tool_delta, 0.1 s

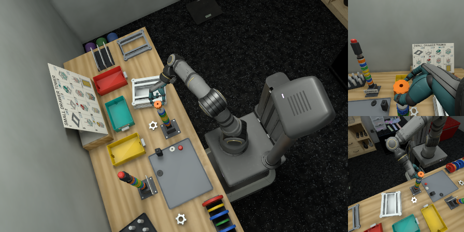R -265 1163 545, -1 70 -71, -100 0 2, 22, tips 13 15 104, 13 61 105, 6 37 55. Base. Camera 2268, -15 92 37, 99 16 0

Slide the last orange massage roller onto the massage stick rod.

R495501505500500500485t500506499i501494499m500500500 B500500500
